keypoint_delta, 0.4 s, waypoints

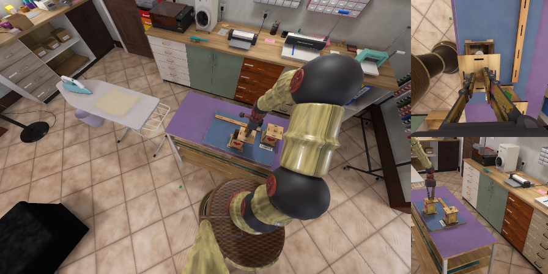R 288 813 456, 1 100 0, 35 -1 94, 22. Base. Head 0 62. Camera 1022, 0 89 46, 100 0 0

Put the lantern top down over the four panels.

R487507506506499521491500480 B500500500 E500499
